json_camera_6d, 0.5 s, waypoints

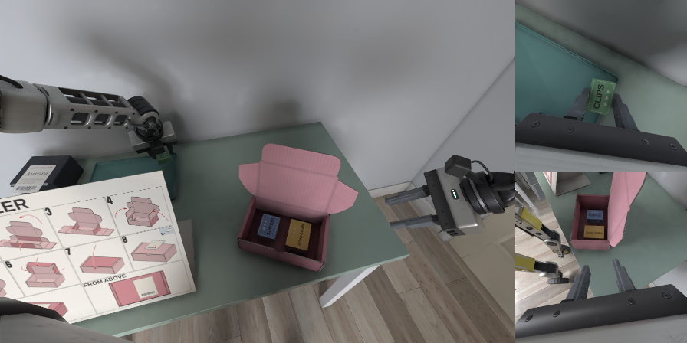R 283 84 471, -61 35 71, 8 -86 50, 40. L -303 -60 728, -15 36 92, 90 -33 28, 41. Base. Head 12 50. Camera 590, 0 -64 -77
{"right": {"position": [0.283, 0.084, 0.471], "rotation": [-0.785, -0.365, -0.501, 0.081, -0.862, 0.501], "gripper": 0.040}, "left": {"position": [-0.303, -0.060, 0.728], "rotation": [-0.408, -0.869, 0.279, 0.901, -0.335, 0.275], "gripper": 0.041}, "base": [0.000, 0.000, 0.000], "head": [0.209, 0.873]}

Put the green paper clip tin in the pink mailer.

{"right": {"position": [0.283, 0.085, 0.471], "rotation": [-0.785, -0.365, -0.501, 0.081, -0.862, 0.501], "gripper": 0.040}, "left": {"position": [-0.166, -0.050, 0.617], "rotation": [-0.393, -0.873, 0.289, 0.908, -0.320, 0.269], "gripper": 0.038}, "base": [0.000, 0.000, 0.000], "head": [0.211, 0.872]}
